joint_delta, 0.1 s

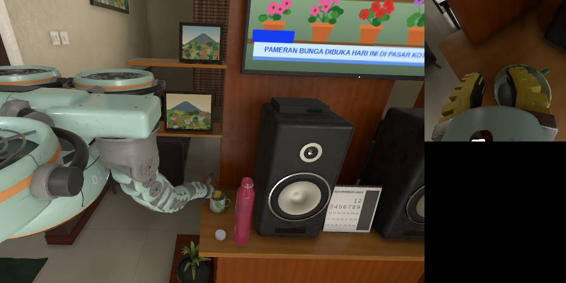R joints -58 12 -6 8 -59 -6 -126, 474 487 84, 47 68 -56, 83 -56 2, 35. Torso joints 569. Camera 433 -477 844, 2 90 -43, 100 -1 4

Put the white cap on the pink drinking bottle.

R539488469517506491419499
